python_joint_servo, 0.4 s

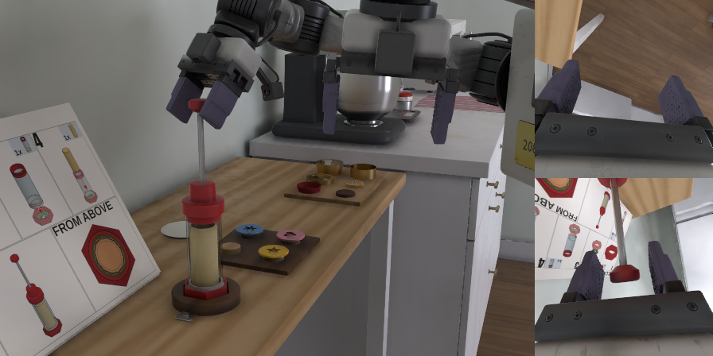R joints 104 32 -88 97 -98 65 -145, 609 -59 1156, 51 36 -79, -57 82 0, 54. L joints 113 49 -87 109 112 -98 131, 461 216 1187, 4 -9 -100, -93 37 -7, 94. Torso joints 307. Base. Camera 723 804 1312, -23 -93 -28, -97 24 -1
right.servo_j([1.810, 0.551, -1.543, 1.699, -1.715, 1.132, -2.524])
right.gripper.move(0.054)
left.servo_j([1.969, 0.860, -1.520, 1.908, 1.950, -1.712, 2.289])
left.gripper.move(0.094)
torso.move(0.307)
base.move(0.000, 0.000, 0.000)

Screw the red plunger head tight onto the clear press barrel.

right.servo_j([1.879, 0.380, -1.585, 1.419, -1.443, 1.508, -2.504])
right.gripper.move(0.040)
